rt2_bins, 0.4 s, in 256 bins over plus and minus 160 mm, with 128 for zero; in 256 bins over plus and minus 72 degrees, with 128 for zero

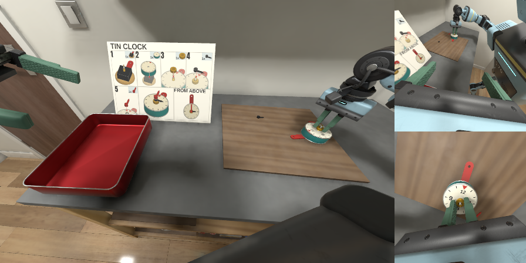R 408 -550 922, 1 -1 -100, 96 27 0, 19. L 452 135 1142, -17 -90 -41, -98 19 -2, 110. Base. Camera 213 -24 1241, 67 -21 -71, -30 -95 0

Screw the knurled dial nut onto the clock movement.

0 128 128 128 128 128 49 255 128 128 128 128 128 128 0 128 128 128
